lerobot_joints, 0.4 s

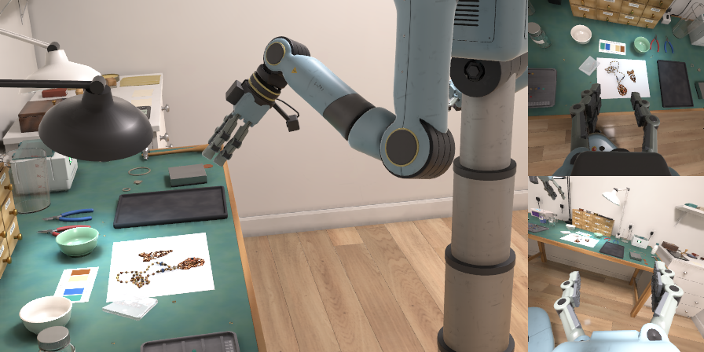R joints -28 41 84 -29 58 -144, 322 -335 984, 65 76 -7, 74 -61 29, 104. L joints -14 19 131 -7 -83 54, 393 365 1047, 57 32 -76, 65 -74 17, 50. Torso joints 633. Camera -549 1357 1497, 60 -72 -35, -78 -62 -6
{"right_j1.pos": -28.5, "right_j2.pos": 40.8, "right_j3.pos": 83.7, "right_j4.pos": -28.9, "right_j5.pos": 58.3, "right_j6.pos": -144.1, "right_grip.pos": 100, "left_j1.pos": -14.4, "left_j2.pos": 18.7, "left_j3.pos": 131.5, "left_j4.pos": -6.7, "left_j5.pos": -83.2, "left_j6.pos": 54.1, "left_grip.pos": 48, "t1.pos": 633.3}

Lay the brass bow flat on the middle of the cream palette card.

{"right_j1.pos": -28.5, "right_j2.pos": 40.8, "right_j3.pos": 83.6, "right_j4.pos": -28.9, "right_j5.pos": 58.3, "right_j6.pos": -144.1, "right_grip.pos": 100, "left_j1.pos": 10.9, "left_j2.pos": 18.0, "left_j3.pos": 114.8, "left_j4.pos": 3.7, "left_j5.pos": -99.5, "left_j6.pos": 56.9, "left_grip.pos": 48, "t1.pos": 633.3}
